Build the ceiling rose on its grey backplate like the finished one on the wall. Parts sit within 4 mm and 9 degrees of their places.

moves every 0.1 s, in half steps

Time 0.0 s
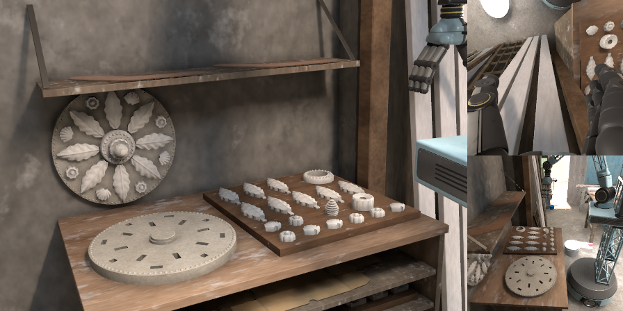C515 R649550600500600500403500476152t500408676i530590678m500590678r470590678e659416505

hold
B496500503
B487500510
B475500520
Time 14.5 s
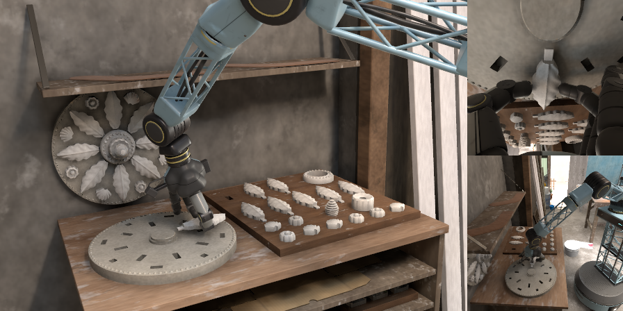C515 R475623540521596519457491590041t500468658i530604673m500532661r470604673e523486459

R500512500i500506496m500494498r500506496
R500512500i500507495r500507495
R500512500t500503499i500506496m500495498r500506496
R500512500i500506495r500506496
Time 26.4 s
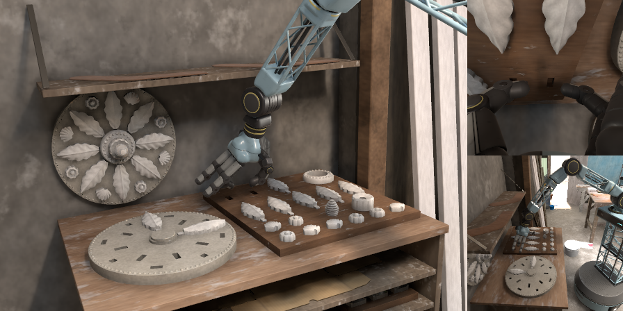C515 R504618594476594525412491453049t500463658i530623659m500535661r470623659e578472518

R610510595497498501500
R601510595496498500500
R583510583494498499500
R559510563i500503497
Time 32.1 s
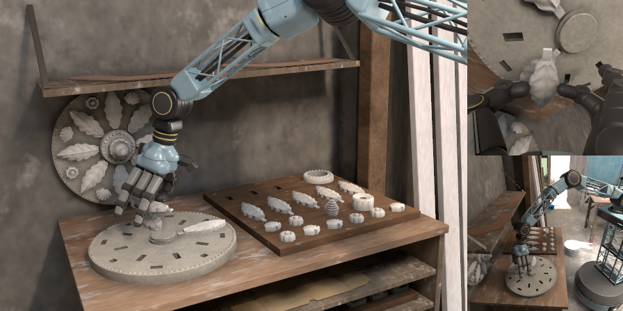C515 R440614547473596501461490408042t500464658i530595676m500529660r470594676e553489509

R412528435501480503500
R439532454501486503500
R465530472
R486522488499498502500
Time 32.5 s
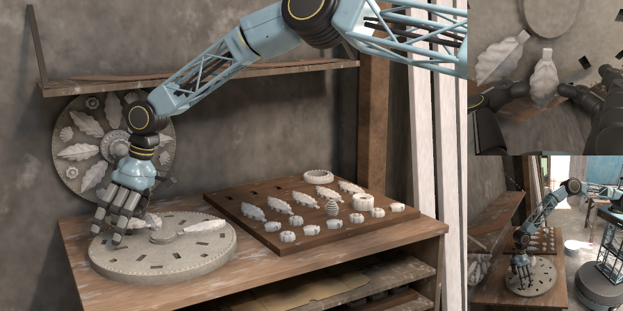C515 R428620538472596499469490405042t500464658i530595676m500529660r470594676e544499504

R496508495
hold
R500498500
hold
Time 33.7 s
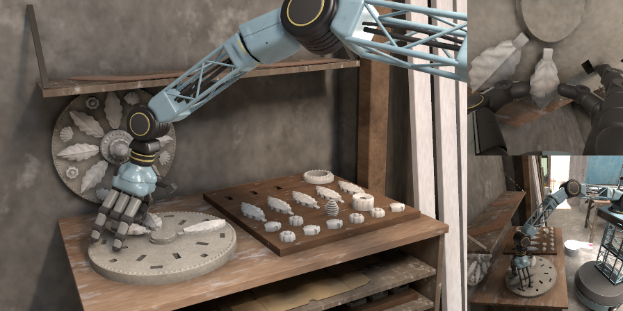C515 R429624538472596498470489405042t500464658i530595676m500530661r470596676e544502505

R500508500i500507497r500506497
R500510500t500502499i500507496m500497499r500506497
Ri500506496r500507496
Ri500506497r500506497
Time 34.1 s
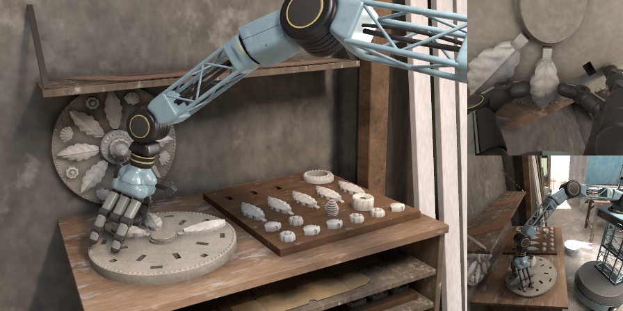C515 R428625538472596498470489405042t500465657i530603672m500530661r470603672e543503505

Ri500505497r500505497
R502502501i500504498r500504498
R502502501500500500500t500501500m500498499
R502500501i500499500m500499500r500499500
R501498503t500500501i500498501m500501500r500497502
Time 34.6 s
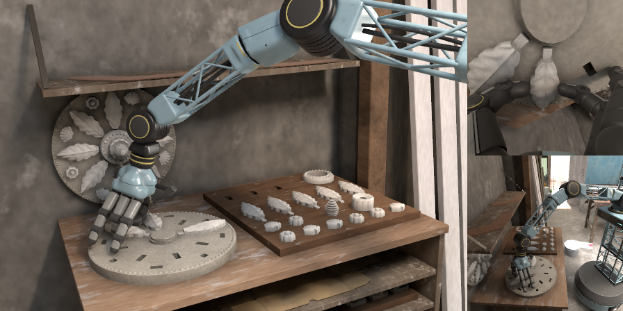C515 R429625538472596499470490405042t500465657i530607670m500530661r470607670e543503504

R501496503t500499500
R502494501t500499501m500502500r500499501
R504482500t500498502i500501500m500502500r500501499
R513468505498504499500t500497503i500510494m500504499r500510493
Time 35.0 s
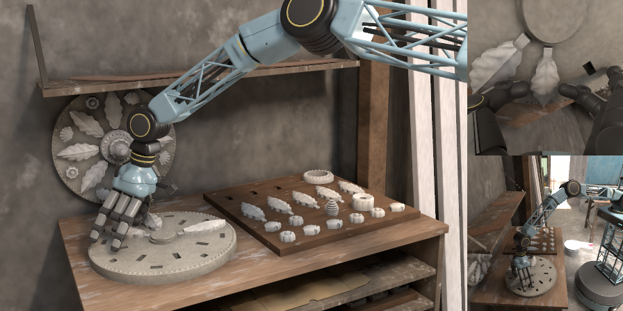C515 R429624538472596498469490405044t500464658i530606670m500531661r470605671e544502505

R535458512496510495500t500498502i500513491m500504500r500515490
R559458520495516493500i500513490r500514490
R587470528491522491500i500510492r500510492
R607486537489528487500t500501498r500506495
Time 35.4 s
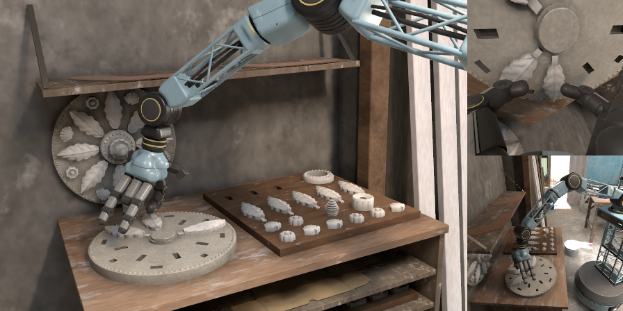C515 R440616542475597498459488410050t500462660i530620660m500535661r470620661e550491507

R619496541487530486500i500504497
R622498542488532484500
R624500543488532484500
R624502543488534484500
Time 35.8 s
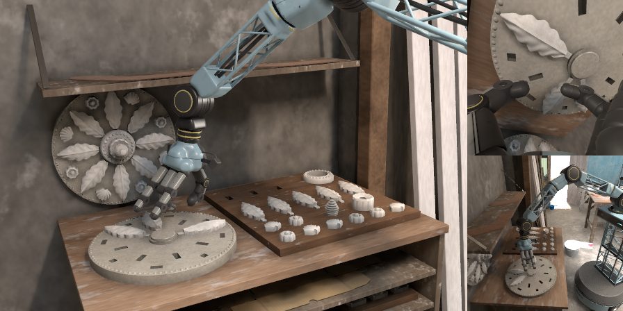C515 R465616551484599495439486422049t500463658i530625657m500535661r470624657e562481512

R623504545491534484500
R624504543492532482500
R621504541492532482500
R615508539492530485500r500500499
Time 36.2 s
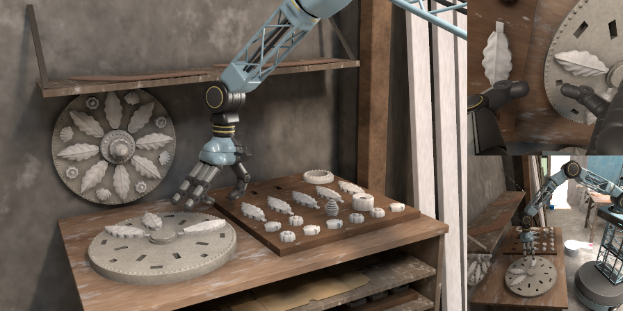C515 R491616560493599491421489440049t500463658i530625657m500535661r470624657e571476516

R599510535494526486500
R578512528495522488500r500501499
R548520516498514492500
R525522509498506495500
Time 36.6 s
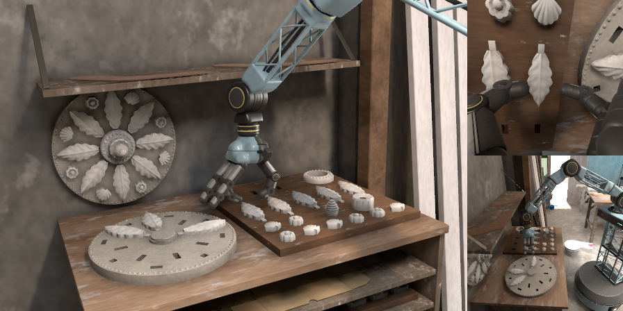C515 R507619565499599488412493453049t500463658i530624657m500535661r470625656e576475519

R508514502
R502504501501500498500
hold
hold
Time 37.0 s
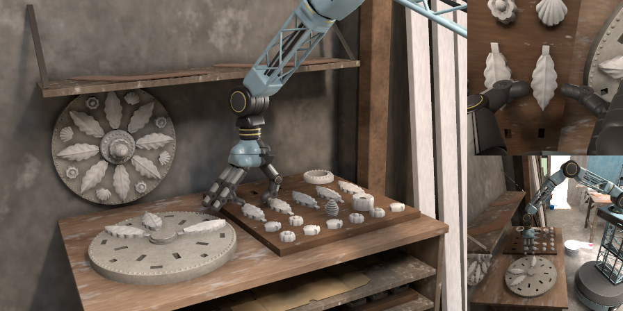C515 R509621566500599488411495454049t500463658i530624657m500535661r470625657e576476519

R500510500
R501520498
R501524498
R499522497
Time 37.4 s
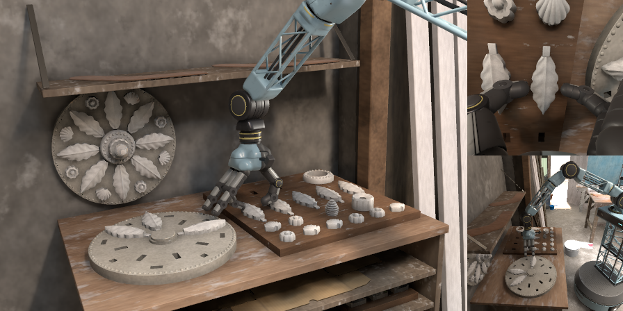C515 R509624566500599488411495454049t500463658i530624657m500535661r470625657e575478520

R500518500
R500514500t500501500m500498499
R500508500t500505500m500495499
R500506500500502500500
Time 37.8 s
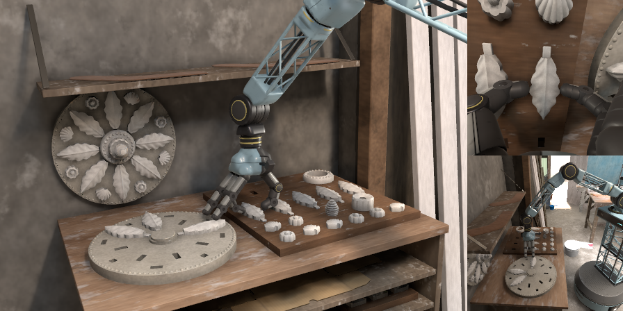C515 R509627566500599488411494454046t500464658i530625656m500533660r470625657e575480520

Rm500495500
Rt500503500m500495500
Rt500504499m500496498r500499501
R501504498t500507498i500496504m500491496r500495505
R501500498t500510496i500492507m500485493r500493506
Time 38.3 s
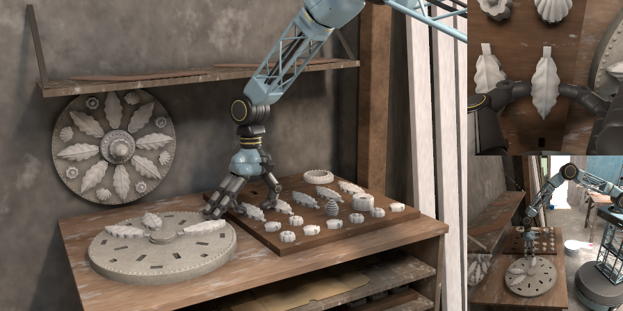C515 R509627566500599488411494455042t500467658i530625656m500532661r470624658e575480520

R501494498t500511496i500491508m500484493r500492507
R500484500r500490507
R500476500i500491507r500493505
R500470500i500490508m500483493r500494504
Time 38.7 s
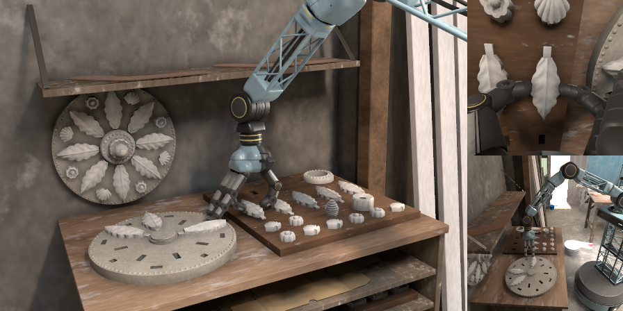C515 R509624566500599488411494455041t500467659i530617664m500532661r470611668e575478520

R500468500t500508497i500492506m500488495r500492505
R500478500t500507497i500492505m500489496
Rt500508497i500496503m500488495r500494504
Rt500509496i500498501m500486494r500495503
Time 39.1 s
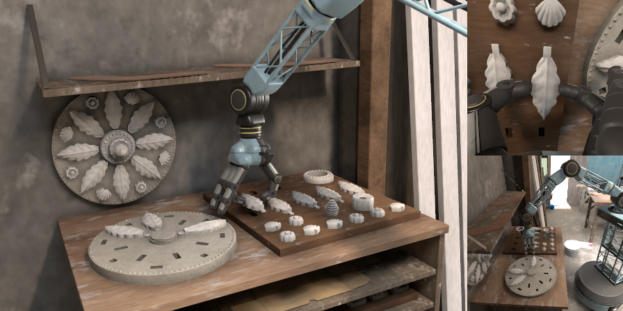C515 R509620566500599488411495455041t500467659i530607670m500532661r470604672e576475519

Rt500510496i500497502m500485494
R500496500t500511496i500499500m500483493r500499500
R496488498500502500500
R488480496500506500500r500499500
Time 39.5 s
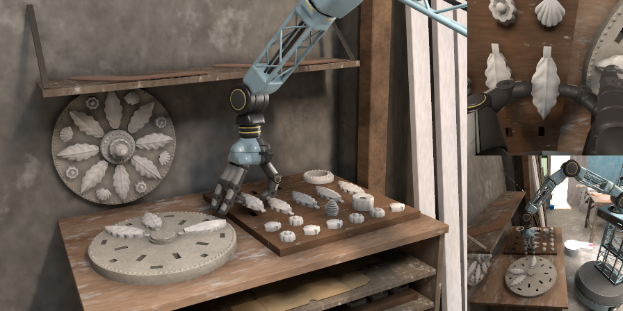C515 R508619566500599488411495455041t500467659i530602674m500532661r470601674e576475518

R468478492502516501500r500497501
R446482487502526501500
R421486478501536503500t500511495r500496502
R406490473501546503500r500496502
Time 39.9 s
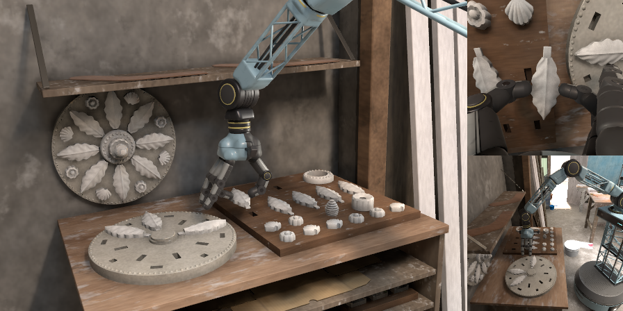C515 R498616563497599489404494471041t500467659i530602674m500532661r470598675e570474514

R397492472503550504500
R394496473502552505500
R394502473499552506500
R400510474499550506500
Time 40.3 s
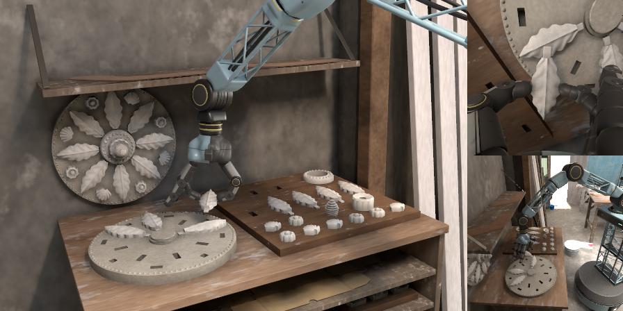C515 R476615557491599491401492508041t500467659i530602674m500532661r470595676e558478507

R415520477500540504500
R432522480500532504500
R459524487500520504500
R480522496501510503500
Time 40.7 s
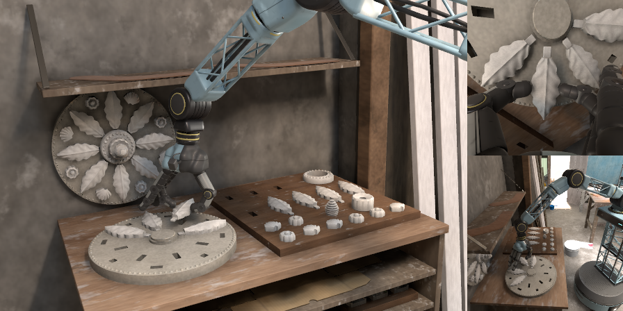C515 R462619553487599493406490532041t500467659i530602674m500532661r470595677e549485503

R496514500
R498504499
hold
hold
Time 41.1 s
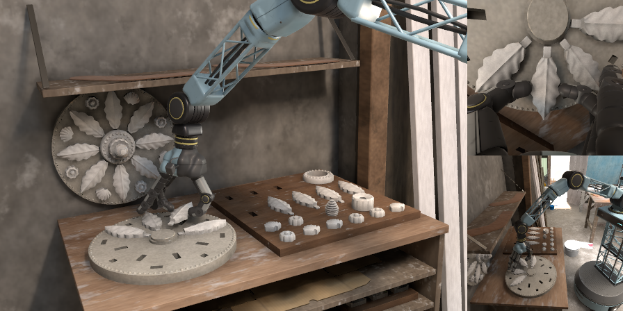C515 R461621553486599494406489533041t500467659i530602674m500532661r470595677e548487502

R504504502497500501500t500510496i500506496m500485494
R504506502t500508496m500488495
R502508501t500506497m500490496
R500508500m500492497
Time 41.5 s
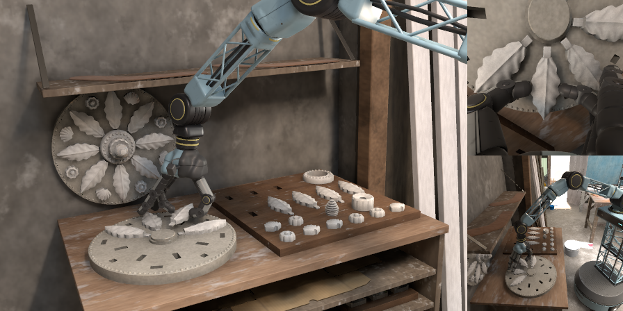C515 R461622553486599492406489533041t500467659i530602674m500532661r470595677e548488503

R500512500t500505497m500493497
R502512501t500504498i500506496m500494498r500501499
R500512500i500507495r500504498
R500512500i500509494m500495498r500506497
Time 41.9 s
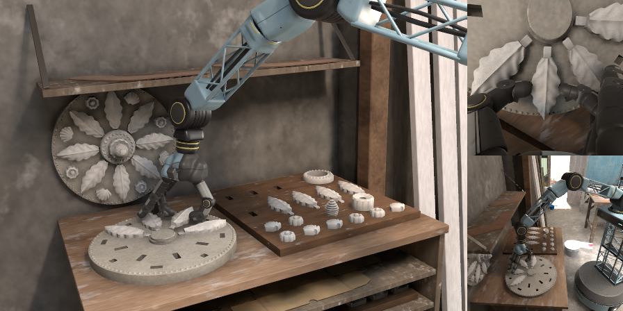C515 R461624553486599492406489533041t500467658i530603673m500532661r470595676e548489504

Ri500509494r500507496
Rt500503499i500509494r500507496
Ri500508495r500506497
Rr500505497
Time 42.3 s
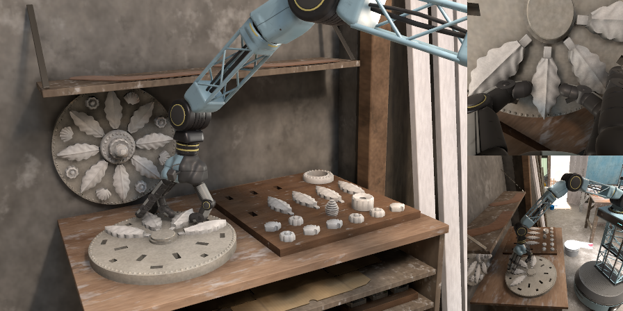C515 R461626553486599492406489533041t500467658i530611668m500532661r470604671e548490504

Rt500502499m500496499r500502499
Rt500501500i500499501m500499500r500499501
R501498503t500499500i500496503m500501500r500497502
Ri500496503
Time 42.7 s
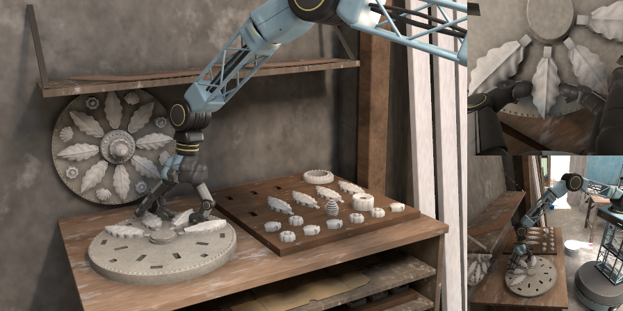C515 R461626553486599492406489533042t500467659i530612667m500532661r470605671e548490504

R502496501t500498500m500502500
R503482499t500496500i500503498m500503500r500505497
R508466502500498500500t500498500i500509493m500501500r500513491
R527460510501490498500t500497500m500502500r500516489
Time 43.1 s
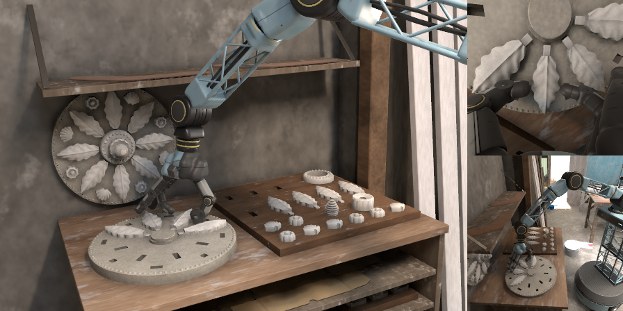C515 R462622554486599493406489533047t500465658i530614666m500534661r470608669e549487504

R551466518503482499500m500501500r500514490
R581476527505472498500i500505496r500509493
R605484533507464495500i500505496r500505496
R617492535507460495500i500505496
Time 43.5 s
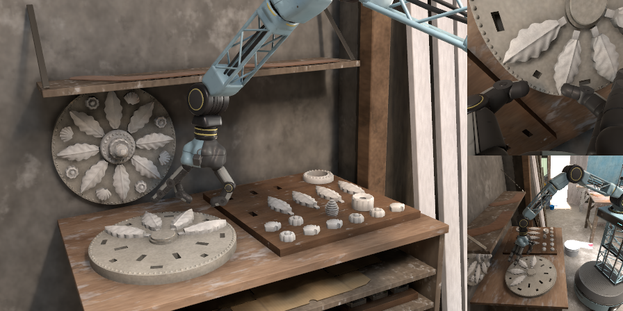C515 R477617559489599494402490514049t500463658i530618663m500535661r470623659e558478507

R621498537507458495500i500505495r500502498
R623500541506458492500i500505496
R625504542506456492500
R623506541506458492500r500503497
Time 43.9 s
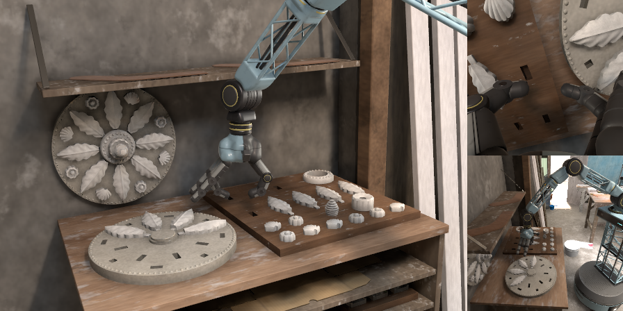C515 R502617567494600497402493483049t500463658i530621660m500535661r470622660e572470513

R622508540504460493500i500504496
R604508535504464493500
R583512526503472495500
R552516514502482496500i500504496
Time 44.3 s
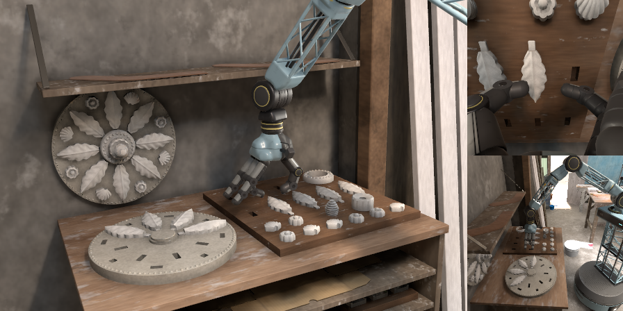C515 R524619575498600499409498458049t500463658i530621660m500535661r470622659e584467518

R526516507
R507512504499498497500
R502504501
hold
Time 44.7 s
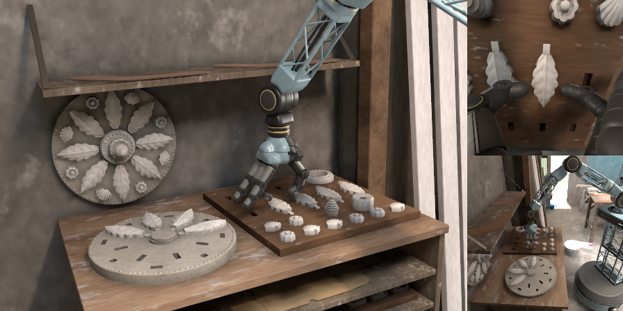C515 R528621576500600499411499455049t500463658i530621660m500535661r470622659e585469520

hold
hold
R497510501503498499500
R498520499
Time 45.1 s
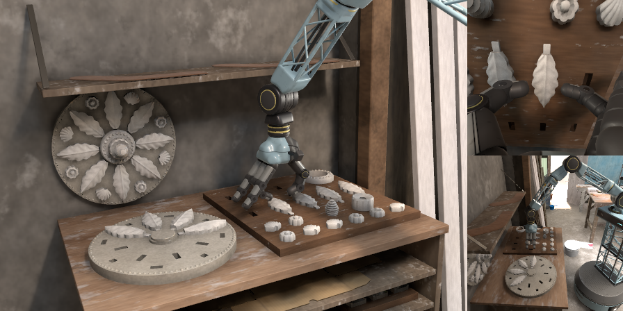C515 R528621576500600500411500454049t500463658i530621660m500535661r470622659e584469519

R496524498
R500522500
R502518501
R500514500t500501499i500503497m500498499r500503497
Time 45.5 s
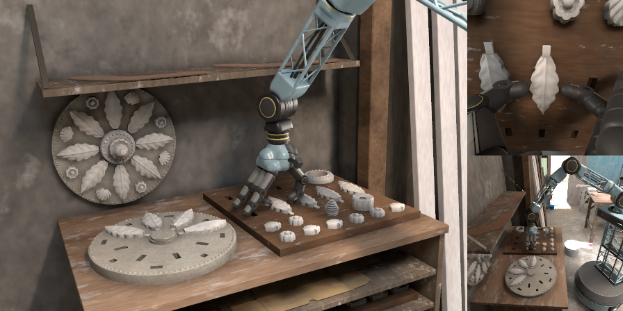C515 R527626576500600500411500454049t500463658i530621660m500535661r470622659e583472520

R500508500t500505499m500495499
R500504500
Rm500495500r500503497
Rt500502500m500499500
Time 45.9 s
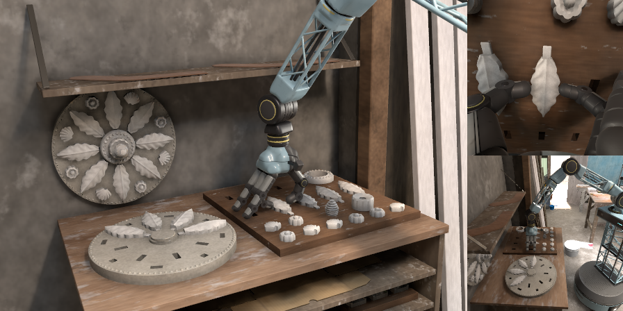C515 R527627576500600500411500454042t500466658i530620661m500532660r470621660e582472521

Rt500505499i500503497m500494498r500502498
Rt500509497i500499500m500489495r500499501
R500496500t500511496i500496503m500484493r500495504
R500492500i500494505r500493506
R500482500i500495503r500492506
